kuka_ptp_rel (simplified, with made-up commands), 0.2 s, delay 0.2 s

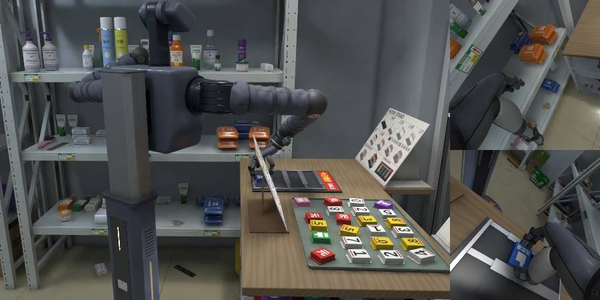R joints 84 43 -114 88 129 -60 -98, 454 -169 35, 0 0 -100, -56 83 0, 44, tips 14 18 124, 24 76 126, 6 77 126, -10 43 56, -22 42 51. L joints 25 81 8 139 81 -94 47, 384 325 329, 0 0 -100, -100 0 0, 96, tips 15 12 123, 21 -106 124, 4 -106 125, -12 -107 122, -28 -104 102. Torso joints 730. Base. Camera -928 -968 571, 79 56 -26, 58 -81 0

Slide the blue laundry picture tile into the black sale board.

R: PTP_REL {A1 1.94, A2 7.49, A3 -0.72, A4 5.60, A5 -1.02, A6 2.44, A7 4.35}
R: GRIP(58.1)
R: SET_thumb({thumb_x 0.5, thumb_y -5.3, thumb_z -0.1})
R: SET_index({index_x 0.4, index_y 4.0, index_z -0.1})
R: SET_middle({middle_x -0.1, middle_y 3.9, middle_z -0.2})
R: SET_ring({ring_x 0.1, ring_y -1.7, ring_z 3.1})
R: SET_little({little_x -0.7, little_y -0.2, little_z 1.3})
L: PTP_REL {A1 0.96, A2 0.61, A3 -1.19, A4 0.03, A5 0.21, A6 0.52, A7 0.32}
